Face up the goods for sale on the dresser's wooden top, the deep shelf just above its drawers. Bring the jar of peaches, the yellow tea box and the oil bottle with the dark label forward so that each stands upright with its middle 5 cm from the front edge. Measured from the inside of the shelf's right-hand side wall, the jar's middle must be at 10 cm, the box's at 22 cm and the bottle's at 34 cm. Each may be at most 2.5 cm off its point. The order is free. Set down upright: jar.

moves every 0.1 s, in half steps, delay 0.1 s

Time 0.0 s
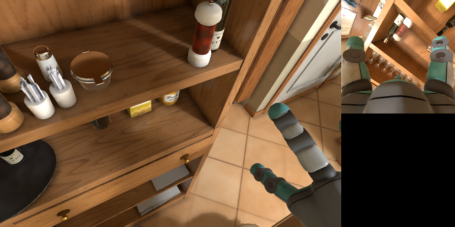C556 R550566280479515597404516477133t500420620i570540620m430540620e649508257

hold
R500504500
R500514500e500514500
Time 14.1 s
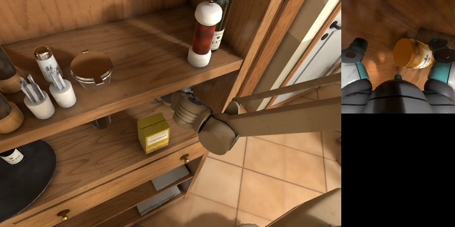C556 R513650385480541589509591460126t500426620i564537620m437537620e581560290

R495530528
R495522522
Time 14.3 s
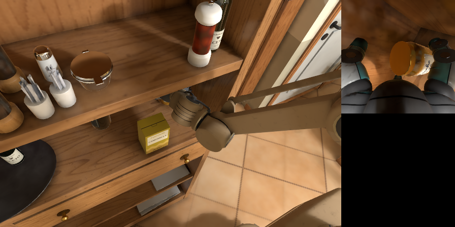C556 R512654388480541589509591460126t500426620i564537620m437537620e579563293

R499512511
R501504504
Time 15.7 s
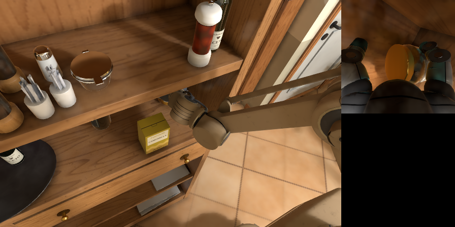C556 R512656391480541589509591460104t500426620i550529622m451528623e578565294

R500476494
R504472484
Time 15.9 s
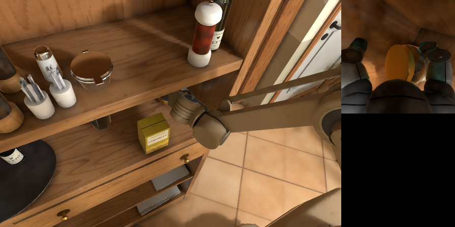C556 R511654390480541589509591460104t500426620i550529622m451528623e579564293

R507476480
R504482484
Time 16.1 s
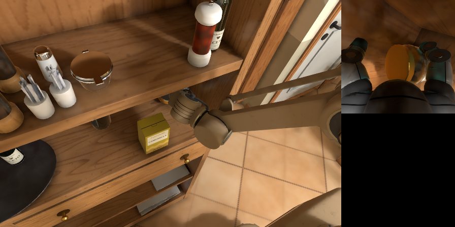C556 R512652388480541589509591460104t500426620i550529622m451528623e580562292

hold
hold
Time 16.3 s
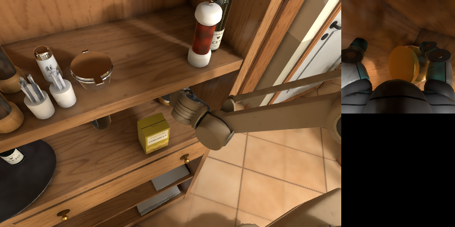C556 R512651388480541589509591460104t500426620i550529622m451528623e580561291

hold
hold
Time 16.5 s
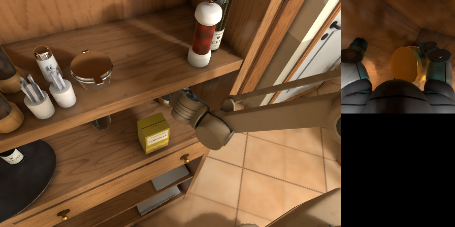C556 R512651388480541589509591460104t500426620i550529622m451528623e580561291

R499502504t500501500i502501499m498501499
R498506509t500504500i509505497m490506497
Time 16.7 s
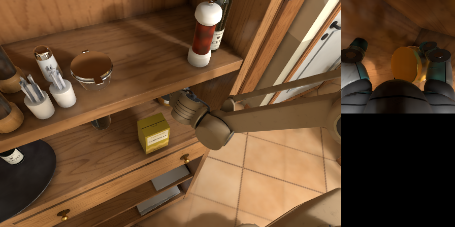C556 R512651388480541589509591460104t500426620i550529622m451528623e580561291

R498510507t500504500m491505497
R501512502t500501500i506503498
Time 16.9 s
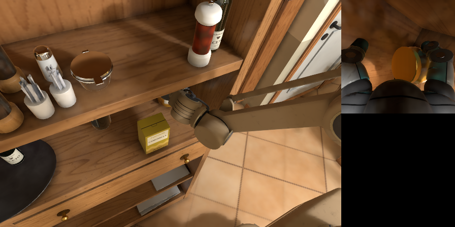C556 R512652389480541589509591460111t500430620i555532621m445532621e580562292

R501516502t500502500i504502499m496503499
R501516502
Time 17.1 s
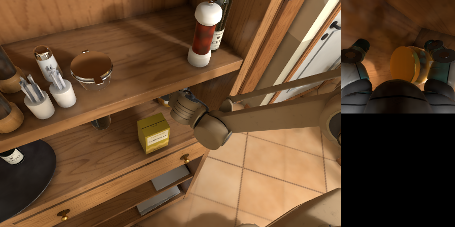C556 R512654389480541589509591460115t500430620i557533620m442533620e579564293

R500512500
R501506498i501501500
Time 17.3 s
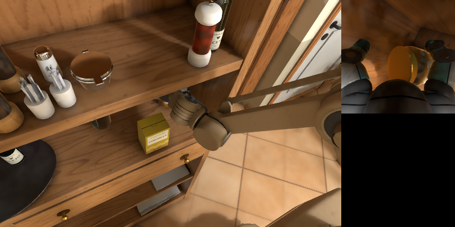C556 R512655389480541589509591460115t500431620i558534620m441534620e578564293

hold
hold
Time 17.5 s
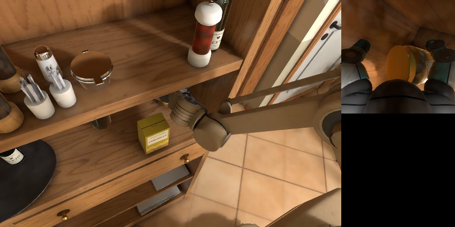C556 R512656389480541589509591460116t500431620i559534620m441534620e578565293

hold
R501500496t500502500i497499500m502499500
R502500493t500501500
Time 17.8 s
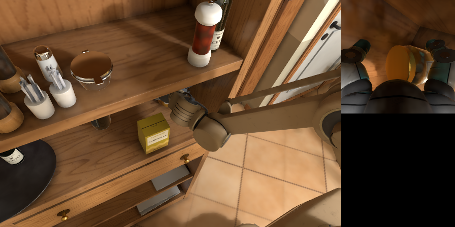C556 R512656389480541589509591460115t500432620i559534620m441534620e578565293

R502498493t500508501i489494501m511494501
R501498498t500502500i499499500m501499500
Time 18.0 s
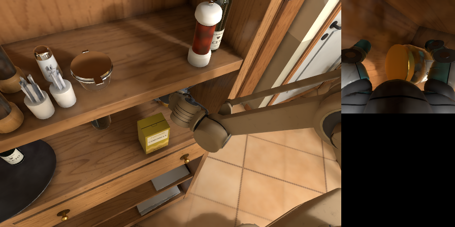C556 R512656388480541589509591460110t500434620i556532620m444532620e578564293

Rt500503500i496498500m504498500
Rt500499499i503502499m497501499
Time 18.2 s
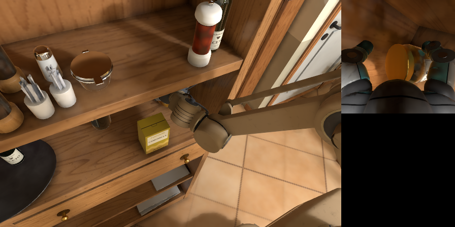C556 R512656388480541589509591460104t500436620i553531620m446531620e578564293

Ri492495499m508495499
Ri487493500m513493500
hold
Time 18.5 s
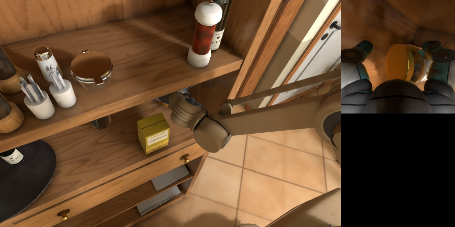C556 R512656388480541589509591460101t500436620i551530620m449530620e578564293

Ri488493499m512493499
Ri487493499m513493499
hold
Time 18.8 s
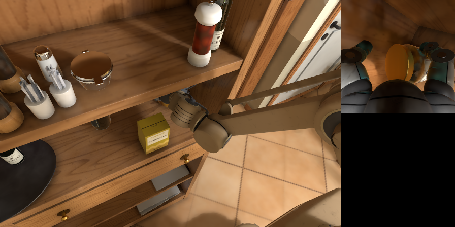C556 R512656388480541589509591460098t500435620i550529620m451528620e578564293

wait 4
R499490498
R501482498
R501476496
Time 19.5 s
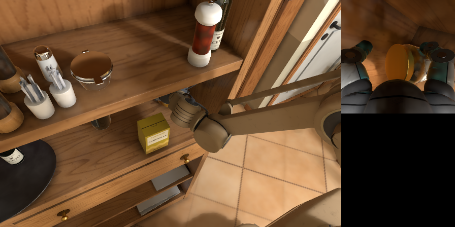C556 R512656388480541589509591460098t500435620i550529620m451528620e578564293

R503474495
R501480496
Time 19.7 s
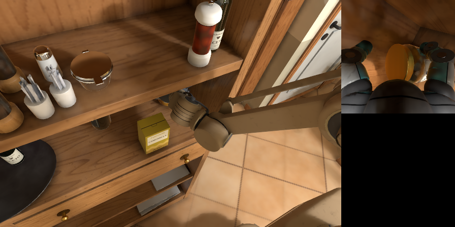C556 R512654388480541589509591460098t500435620i550529620m451528620e579563292

R501490498
hold
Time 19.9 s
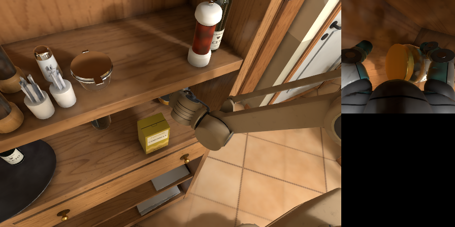C556 R512652388480541589509591460098t500435620i550529620m451528620e580561291

hold
R511494479
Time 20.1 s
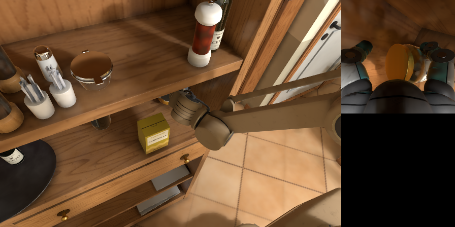C556 R512652388480541589509591460098t500435620i550529620m451528620e580561291

R521494455
R532492434
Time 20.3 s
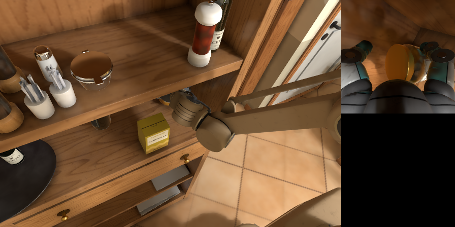C556 R514651384480541589509591460098t500435620i550529620m451528620e581560289

R537492422
R542496416
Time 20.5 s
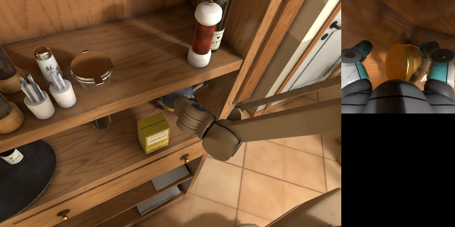C556 R518651375480541589509591460098t500435620i550529620m451528620e583556286

R542496416
R538498424
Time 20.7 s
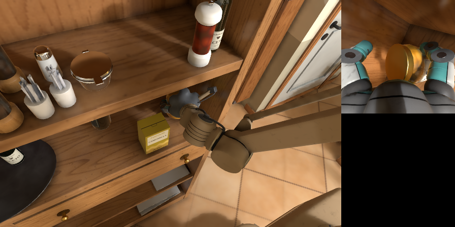C556 R521651369480541589509591460098t500435620i550529620m451528620e584555284

R534502433
R527510447
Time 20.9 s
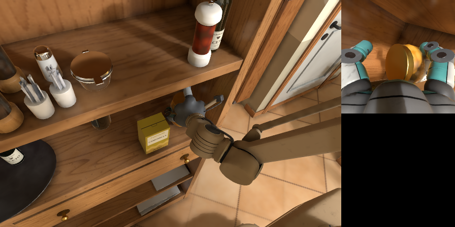C556 R526651359480541589509591460098t500435620i550529620m451528620e585552279

R518518460
R510520477
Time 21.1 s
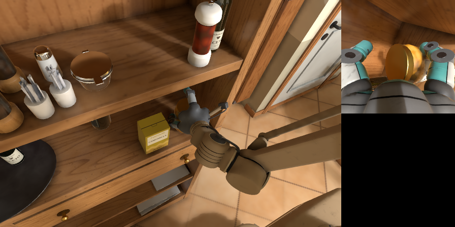C556 R527653356480541589509591460098t500435620i550529620m451528620e585552278

R504518491
R501510498
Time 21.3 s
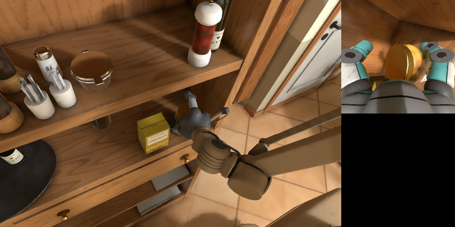C556 R528655354480541589509591460098t500435620i550529620m451528620e583553278

R502502499
hold
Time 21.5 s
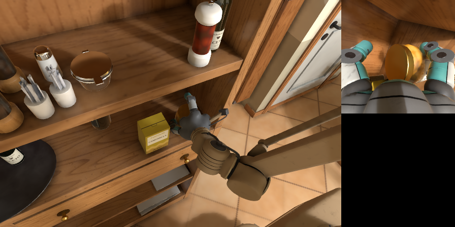C556 R528656354480541589509591460098t500435620i549529620m451528620e582554279

hold
Ri507504500m494504500
Ri510506499m490506499
Ri513507498m487507498
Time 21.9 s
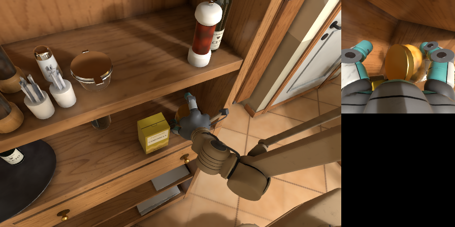C556 R528656354480541589509591460101t500435620i551530620m449529620e582554279

R500502500m489506498
Ri505503500m494503500
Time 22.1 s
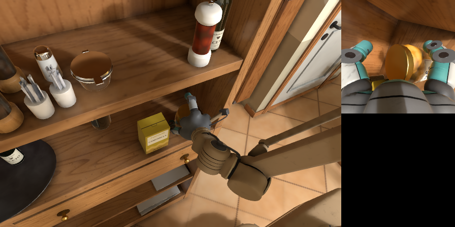C556 R528656354480541589509591460113t500435620i559534619m442534620e582554279

hold
Ri502501501m498501501
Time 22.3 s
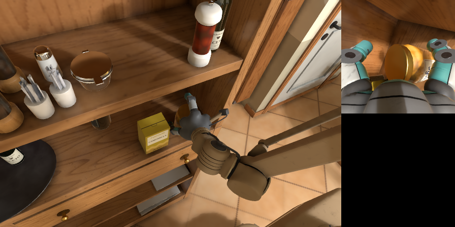C556 R528656354480541589509591460117t500435620i562536619m438536619e582554279

hold
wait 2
R510496483t500494500i498499500m502499500
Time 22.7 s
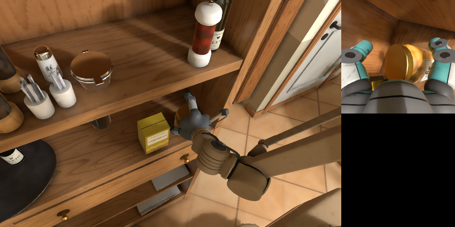C556 R528656354480541589509591460121t500435620i564537620m436537620e582554279

R521490461t500491500i500500499m501500500
R529484437498498494500i501500500
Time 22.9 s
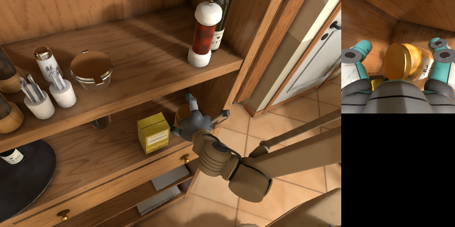C556 R530656350480541589509591460122t500431620i562536620m437536620e583553277

R524482419496496491500t500496500
R501484409493490483500
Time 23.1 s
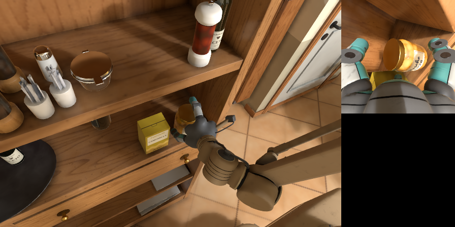C556 R533654342480543588512590459126t500427620i564537620m437536620e586549272

R472486408493486475500
R439492419497484472500i499500500
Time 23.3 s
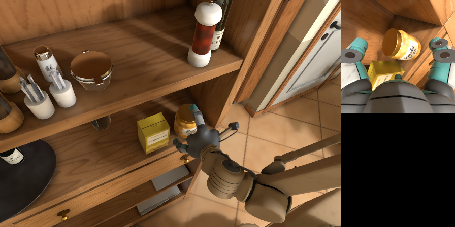C556 R531652332480546586522588458126t500427620i564537620m437536620e588547266

R417496435502482475500
R405500445506480478500
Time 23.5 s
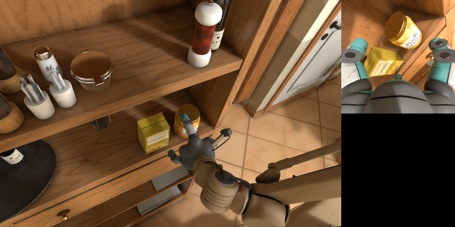C556 R525652326480548585531586459126t500427620i564537620m437536620e588547264

R402500449511478480500
R401502454517480485500
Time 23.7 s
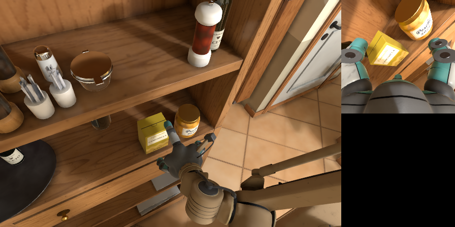C556 R512652319476546585542584466125t500427620i563537620m437536620e582549260

R400502458520480491500
R399502461523482494500
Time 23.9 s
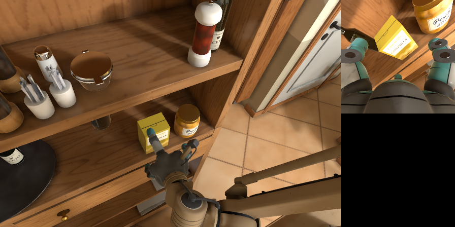C556 R501652315472541587548584476125t500427620i563537620m437536620e576553258

R398502465526482495500
R396504476531482498500
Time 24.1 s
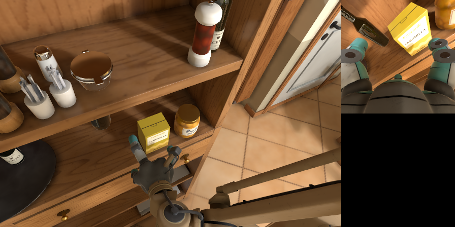C556 R490652311467533588551585487125t500427620i563537620m437536620e569558256

R396506490532482502500
R400508512530484504500
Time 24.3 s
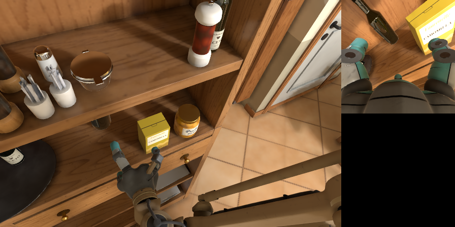C556 R479653309462523590551586500125t500427620i563537620m437536620e562565256

R409508539529486507500
R426508565522490506500
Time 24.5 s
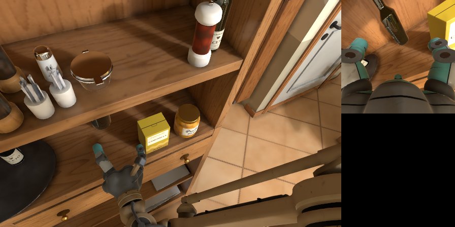C556 R471654311458515590550586509125t500427620i563537620m437536620e559569256

R445506581514494505500
R469504577507496504500
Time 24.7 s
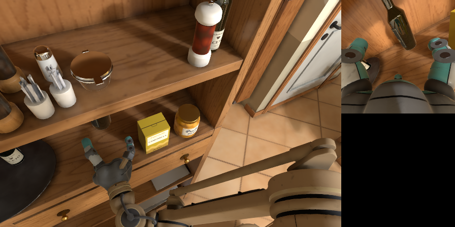C556 R462655321455507589548586517125t500427620i563537620m437536620e553578262

R483504562
R495502536
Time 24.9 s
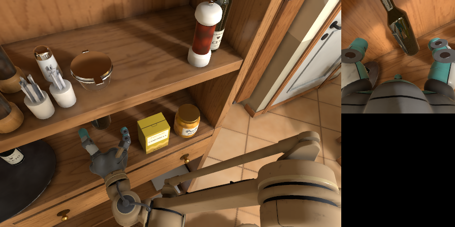C556 R460655328454505589547586519125t500427620i563537620m437536620e552580266

hold
R501498502
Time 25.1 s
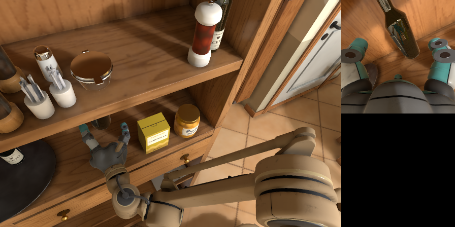C556 R460655329454505589546587519125t500427620i563537620m437536620e552580267

hold
R499500504t500501500i499500500
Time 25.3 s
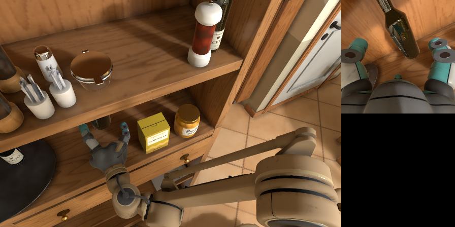C556 R460655329454505589546587519125t500427620i563537620m437536620e552580267

R490500525t500503501i496498501m503498501
R478502551t500501500i499500500m500500499
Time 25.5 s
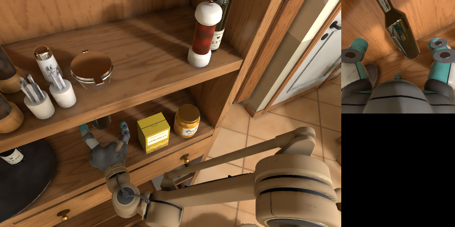C556 R460655330454505589546587519125t500427620i563536620m437536620e552581267

R469504570
R464504576m499501499
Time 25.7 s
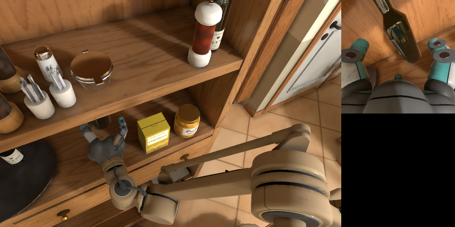C556 R456656339454506589547587519122t500428620i562536620m438536620e551584271

R466502569
R470502558
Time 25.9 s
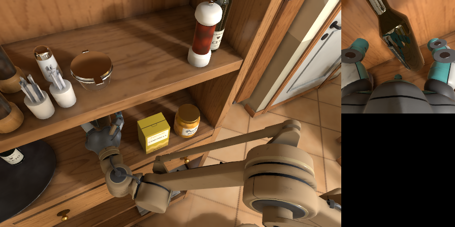C556 R452656346454506589547587518123t500428620i562536620m438536619e551587275

R477502545
R484500533
